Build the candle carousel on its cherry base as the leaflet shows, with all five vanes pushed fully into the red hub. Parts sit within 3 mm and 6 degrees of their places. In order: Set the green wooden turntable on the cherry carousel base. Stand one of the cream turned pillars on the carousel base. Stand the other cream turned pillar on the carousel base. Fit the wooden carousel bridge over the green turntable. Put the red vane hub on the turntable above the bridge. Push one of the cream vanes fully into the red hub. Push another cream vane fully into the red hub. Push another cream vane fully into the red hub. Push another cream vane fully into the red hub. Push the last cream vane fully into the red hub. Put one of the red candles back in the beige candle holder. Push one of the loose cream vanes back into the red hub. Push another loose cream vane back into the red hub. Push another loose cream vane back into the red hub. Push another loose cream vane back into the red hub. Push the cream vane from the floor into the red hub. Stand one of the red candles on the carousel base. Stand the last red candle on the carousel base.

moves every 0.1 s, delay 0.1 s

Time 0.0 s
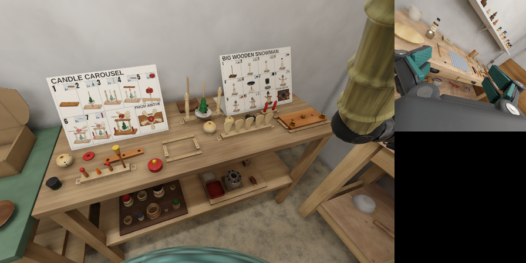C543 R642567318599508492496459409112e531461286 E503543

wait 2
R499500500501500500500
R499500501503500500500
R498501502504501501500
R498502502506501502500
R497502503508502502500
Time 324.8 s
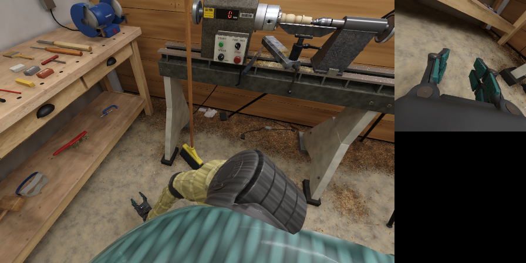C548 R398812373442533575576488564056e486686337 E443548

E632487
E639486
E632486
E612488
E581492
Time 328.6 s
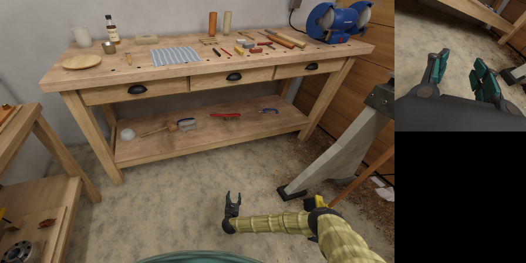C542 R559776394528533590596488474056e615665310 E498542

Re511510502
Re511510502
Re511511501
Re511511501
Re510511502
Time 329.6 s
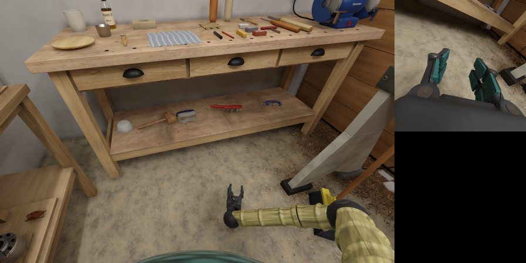C542 R559754394528533590596488475056e628654312 E498542

Re508512500
Re507510500
R500500501e505508501
Re504507501
Re504506500
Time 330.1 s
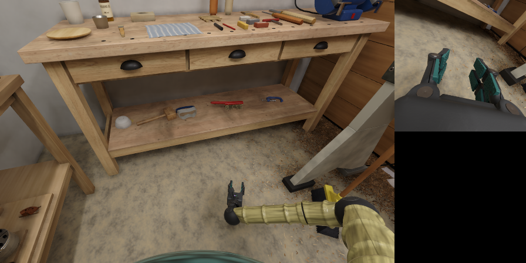C542 R559744394528533590596488475056e632650312 E498542

Re503506500
Re503505500
hold
R500501500e501503501
Re501503501
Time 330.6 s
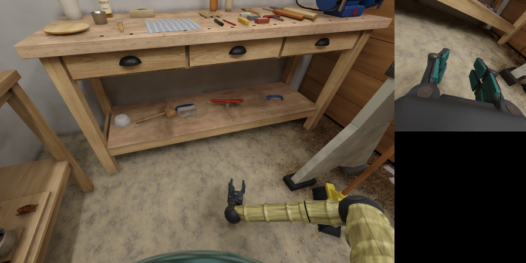C542 R559740394528533590596488475056e634648312 E498542

hold
hold
hold
hold
R495496500500498501540
R489492500500495501500
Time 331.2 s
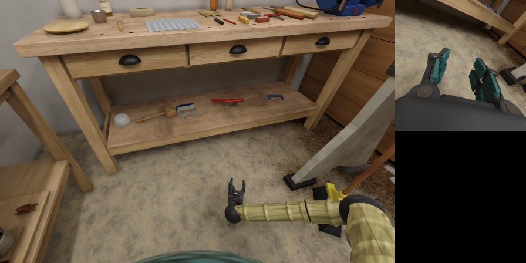C542 R559739394528533590596488475056e635647312 E498542

R480485501500490501500
R472479502501486502500
R468476502501483503500
R466475501500482503500
R466474501500482503500
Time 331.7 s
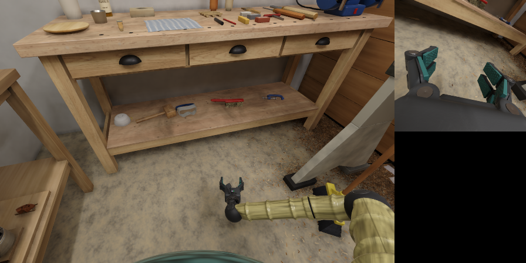C542 R547730395508532594599491495096e638641314 E498542

R465474501500482503500e508484504
R465474502501482503500
R465474501501481503500
R465473502500481503500
R466474501500482503500
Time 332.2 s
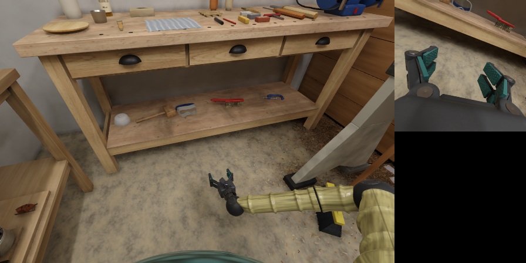C542 R528715395475531592596496528096e641632318 E498542

R470477501500483502500
R475481501500486502500
R482486501500490502500
R488492500500493501500
R495496500
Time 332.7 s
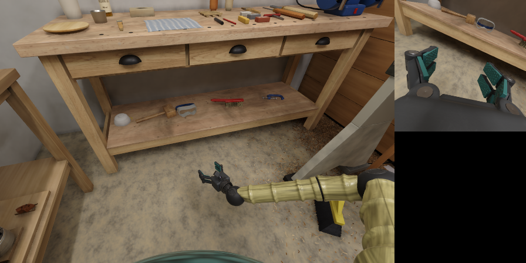C542 R513704396450529581585500552096e642624322 E498542

hold
hold
hold
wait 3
R500502500
R500505500e501507498
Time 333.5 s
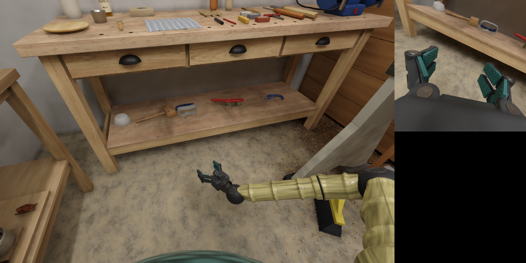C542 R512703396447529580584500555096e642623322 E498542

R500509500e501512498
R500514500e501515499
R500518501e500518500
R500523500e499522500
R500526500e498524500
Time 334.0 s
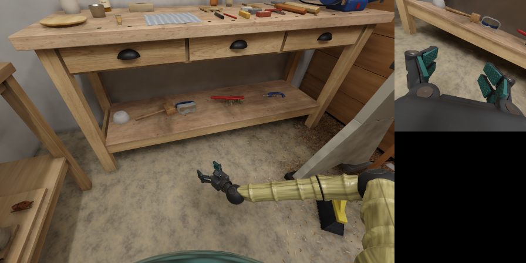C542 R512704396447529580584500555096e642623322 E498542

R500523500e499522500
R500520500e500520500
R500519500e500520500
R499520500e500521500
R500521500e500521500
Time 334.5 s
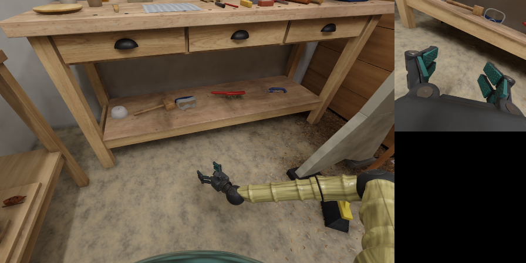C542 R512705396447529580584500555096e641624322 E498542

R500519500e500520500
R500519500e500520500
R500519500e500520500
R500520500e500520500
R500519500e500519500
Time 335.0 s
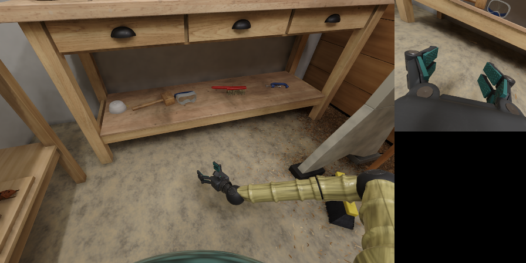C542 R512705396447529580584500555096e641624322 E498542

R500519500e500519500
R500518500e500519500
R500519500e500519500
R500518500e500519500
R500519500e500520500
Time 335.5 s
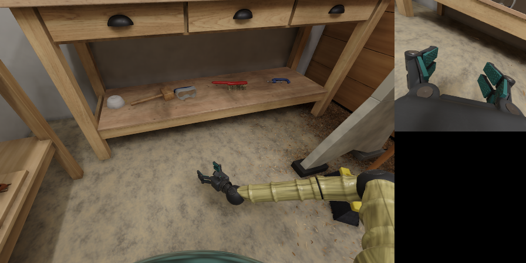C542 R512705396447529580584500555096e641624322 E498542

R500520500e500520500
R500520500e500520500
R500519500e500520500
R500517500e501519500
R500513500e502516501
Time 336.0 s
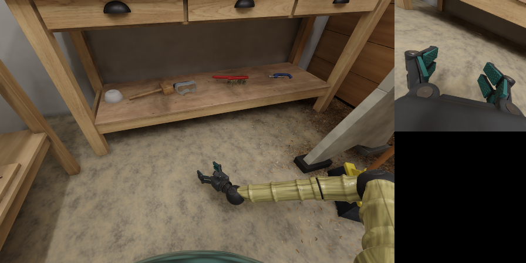C542 R512705396447529580584500555096e641624322 E498542

R500508500
R500503500
hold
hold
hold
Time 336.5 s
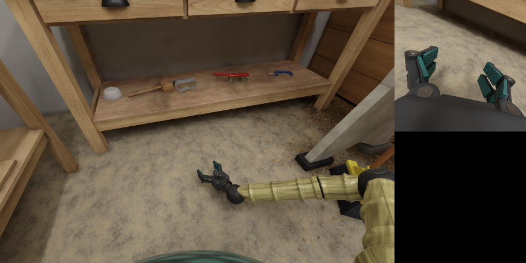C542 R512704396447529580584500555096e642624322 E498542

hold
R499500500 B503500499
B512500499
B524500500
B536500500
B546500499
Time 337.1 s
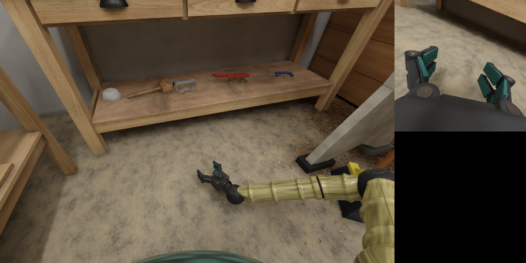C542 R511703396447529580584500555096e642624322 E498542

B554500500
B559500500
B562500499
B561500499
B558500500
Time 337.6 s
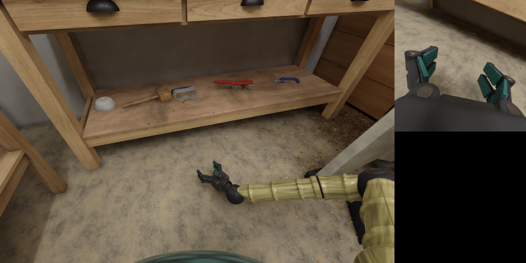C542 R511704396447529580584500555096e642624322 E498542

B552500500
B544500500
B533500500
B521500500
hold
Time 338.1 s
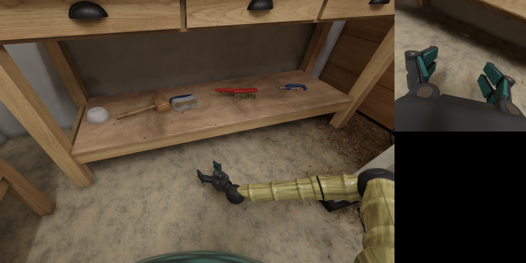C542 R511704396447529580583500555096e642624322 E498542

hold
hold
hold
B500500500
R498501503
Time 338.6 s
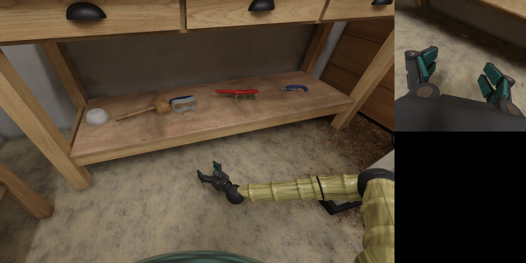C542 R511704396447529580584500555096e642624322 E498542

R495502508
R490503514501500501500
R486505520
R484507523502500501500
R483506524502500501500
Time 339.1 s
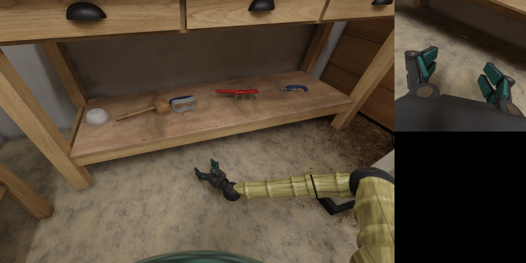C542 R507705402447528580584501555096e637626325 E498542

R483507524501500501500
R483505525501500501500
R484505524501500501500
R485503523
R485502522
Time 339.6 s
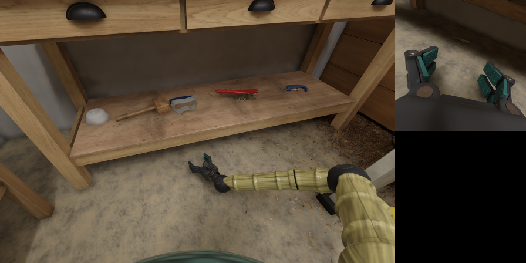C542 R498708415446524581583501555096e625631332 E498542

R485500522
R486499523
R485499522
R487500519
R490500516
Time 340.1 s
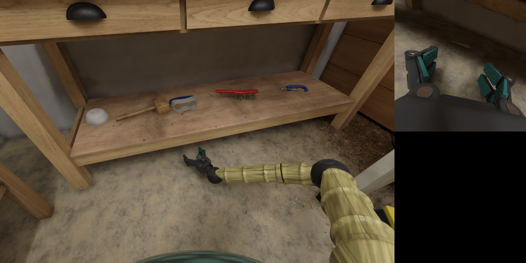C542 R489709428446524581583501555096e615632339 E498542

R493500511
R496500506
R499500503
hold
hold
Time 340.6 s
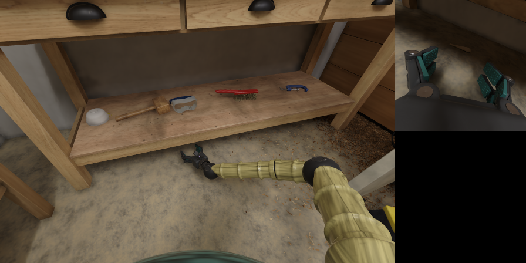C542 R486709433446524581583501555096e610632341 E498542

hold
R498500501
R497500504
R494500508
R493500511
R492499513
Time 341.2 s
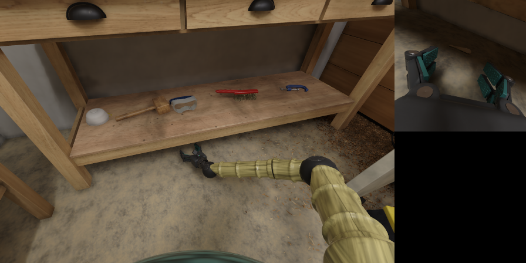C542 R484709436446524581583501555096e608633342 E498542

R491499513
R490500514
R491500514
R491499514
R491499513
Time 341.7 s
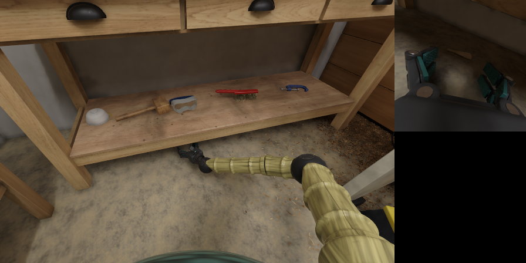C542 R479709443446524581583501555096e601633345 E498542

R491500513
R491500514
R491500514
R491500513
R490500513
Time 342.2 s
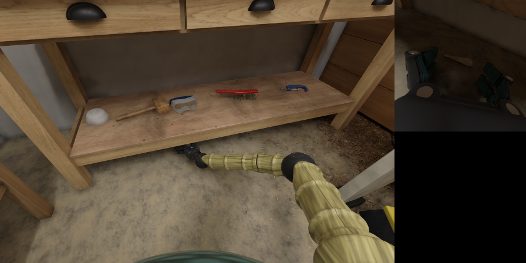C542 R474709451446524581583501555096e593634347 E498542

R491499514500500500500
R491499513
R491500513
R491500513
R492500512
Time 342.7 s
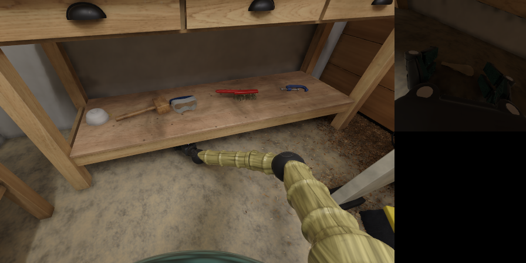C542 R468709459446524580583501556096e585635349 E498542

R494500510499500499500
R494501508
R495500508499500499500
R496501506498500499500
R497500504
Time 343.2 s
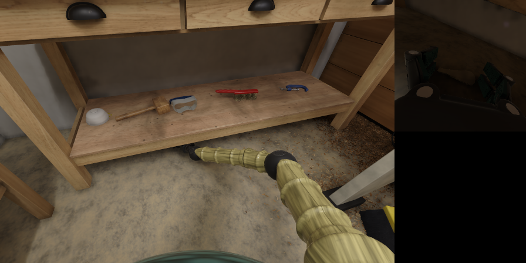C542 R465709464446526580583501556096e578635351 E498542

R499501503
R499500501
hold
hold
hold
R501501500499500499500
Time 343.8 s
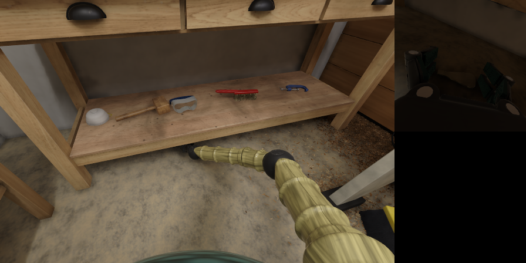C542 R464710465446527580583501556096e577635351 E498542

R502502500498500498500
R501503500498500498500
R500505499
hold
R500500500
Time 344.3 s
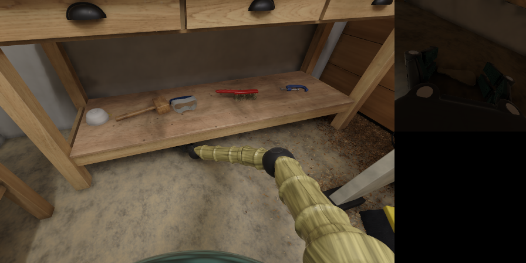C542 R464711465447530579583501556096e576633352 E498542

hold
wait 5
R500499500500500500489
hold
hold
hold
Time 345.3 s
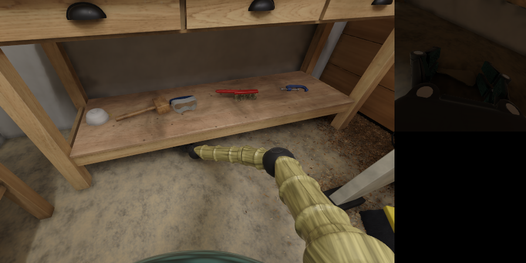C542 R464711464446530579583501556088e576633353 E498542

hold
R500500500500501500496
hold
R500498500502500501500
R501496500503500502500
R501496499503500502500
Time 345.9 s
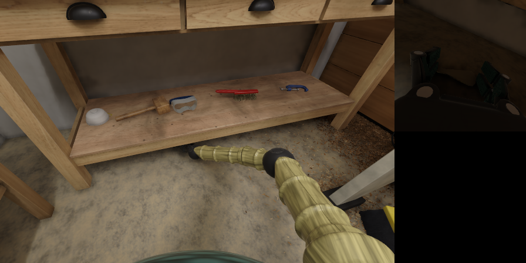C542 R465710464447528580583501555088e576633352 E498542

R500497499503500502500
hold
hold
hold
hold
R501499497
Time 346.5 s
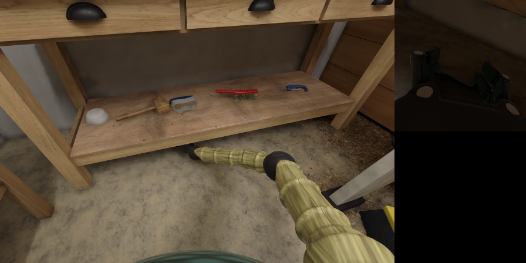C542 R465709464446525581583501555088e577636351 E498542

R503499495
R506500492
R507500489
R509500487
R509499486500499500500
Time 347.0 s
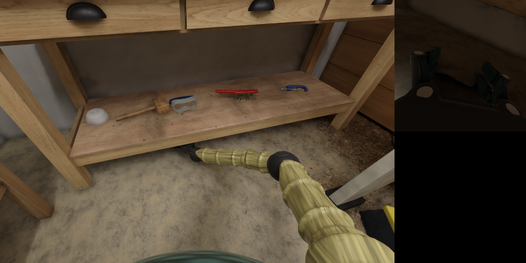C542 R467709461447525581584501555088e582635350 E498542

R509499486
R510499486
R509500486
R510500486
R509500486
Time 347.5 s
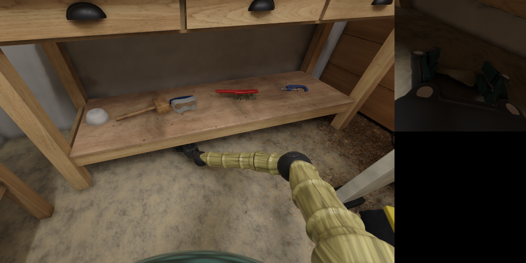C542 R473709453446525580583501555088e591634348 E498542

R510500486
R509500486
R509500486
R509500486
R509499485
